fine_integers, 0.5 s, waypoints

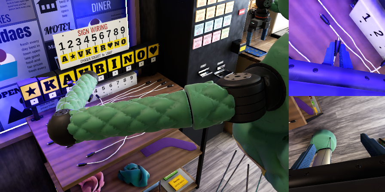R 507 -401 367, 0 0 -100, 0 -100 0, 110. L 850 524 83, 32 28 -91, 65 -76 0, 13. Base. Camera -305 800 928, 71 -42 -57, -53 -85 -2
50710,-40102,36659,31402,-10,-27,11000,84966,52435,8302,-27405,-10172,-6071,1271,0,0,0

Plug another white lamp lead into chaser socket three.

50761,-40136,36605,31402,-10,-15,11000,88034,45235,6300,-30105,-3014,-6612,0,41,-52,3
